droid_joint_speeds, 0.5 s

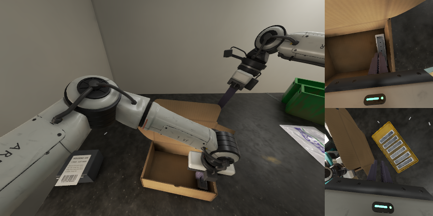R joints 117 46 -108 81 -57 85 -15, 515 -229 255, -1 31 -95, 74 -64 -22, 14. L joints 99 -18 -111 86 -87 67 92, 348 -153 41, 14 -2 -99, -18 -98 -1, 3. Torso joints 387. Base. Head 0 37. Camera 157 0 531, 80 0 -60, 0 -100 0

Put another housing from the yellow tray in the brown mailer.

[-0.43, -0.57, -0.14, -0.50, 0.04, -0.43, 0.83, 0.89, 0.30, 0.20, 0.28, 0.22, 0.18, 0.18, -0.14, 0.89, -0.001, 0.000, 0.000, 0.000, 0.00, 0.00]
